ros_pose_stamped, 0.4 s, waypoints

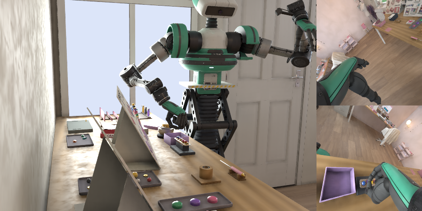R 383 -290 80, 1 0 -100, 48 88 0, 0, tips 18 40 106, 19 51 107, 7 45 64, -10 42 58, -22 41 52. L 434 275 439, 0 0 -100, -100 0 0, 96, tips 15 12 123, 21 -106 124, 4 -106 125, -13 -107 122, -28 -104 102. Base. Camera 1620 -643 391, -97 21 -15, 21 98 1
right_pose: {position: {x: 0.3830, y: -0.2901, z: 0.0798}, orientation: {x: 0.250, y: 0.968, z: 0.002, w: 0.003}}
right_gripper: {position: 0.0000}
right_thumb: {thumb_x: 0.0175, thumb_y: 0.0401, thumb_z: 0.1061}
right_index: {index_x: 0.0193, index_y: 0.0507, index_z: 0.1074}
right_middle: {middle_x: 0.0068, middle_y: 0.0446, middle_z: 0.0642}
right_ring: {ring_x: -0.0104, ring_y: 0.0424, ring_z: 0.0575}
right_little: {little_x: -0.0218, little_y: 0.0411, little_z: 0.0524}
left_pose: {position: {x: 0.4343, y: 0.2749, z: 0.4388}, orientation: {x: 0.707, y: -0.708, z: -0.001, w: 0.000}}
left_gripper: {position: 0.0960}
left_thumb: {thumb_x: 0.0150, thumb_y: 0.0120, thumb_z: 0.1231}
left_index: {index_x: 0.0211, index_y: -0.1057, index_z: 0.1242}
left_middle: {middle_x: 0.0040, middle_y: -0.1062, middle_z: 0.1253}
left_ring: {ring_x: -0.0126, ring_y: -0.1069, ring_z: 0.1215}
left_little: {little_x: -0.0282, little_y: -0.1044, little_z: 0.1022}
base: {forward: 0.0000, left: 0.0000, turn_left: 0.000}

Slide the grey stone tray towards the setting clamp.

right_pose: {position: {x: 0.3525, y: -0.3537, z: 0.2001}, orientation: {x: 0.297, y: 0.955, z: 0.001, w: 0.000}}
right_gripper: {position: 0.0052}
right_thumb: {thumb_x: 0.0175, thumb_y: 0.0320, thumb_z: 0.1071}
right_index: {index_x: 0.0182, index_y: 0.0620, index_z: 0.1074}
right_middle: {middle_x: 0.0068, middle_y: 0.0436, middle_z: 0.0696}
right_ring: {ring_x: -0.0102, ring_y: 0.0401, ring_z: 0.0653}
right_little: {little_x: -0.0210, little_y: 0.0389, little_z: 0.0588}
left_pose: {position: {x: 0.4340, y: 0.2747, z: 0.4389}, orientation: {x: 0.707, y: -0.708, z: -0.001, w: 0.000}}
base: {forward: 0.0000, left: -0.0001, turn_left: 0.000}
